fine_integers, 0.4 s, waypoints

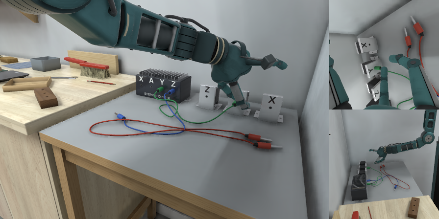R 464 -194 93, 48 -38 -79, -44 68 -59, 90, tips 0 -116 131, 19 11 152, -19 11 153. Base. Camera -91 -218 271, 84 38 -39, 42 -91 1
46411,-19394,9294,-8449,25467,-7589,9021,0,-11596,13142,1917,1107,15247,-1916,1106,15280,0,0,0

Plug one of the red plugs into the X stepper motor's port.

42647,-20287,5590,-2893,29312,-6823,9023,0,-11626,13076,1922,1136,15250,-1908,1101,15285,17,0,4
